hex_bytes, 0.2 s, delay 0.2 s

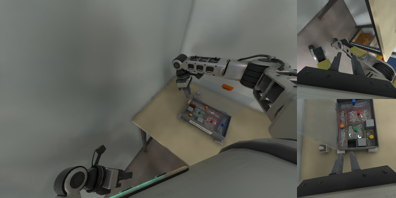R 243 445 405, 41 88 -24, -49 -1 -87, 21. L -95 524 22, 56 82 9, 83 -55 -12, 32. Base. Head -18 50. Camera 1340, 0 77 64, 100 0 0

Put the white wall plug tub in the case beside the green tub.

82665987C83E8DB7B0CFB800800800800800800B53800800800800800
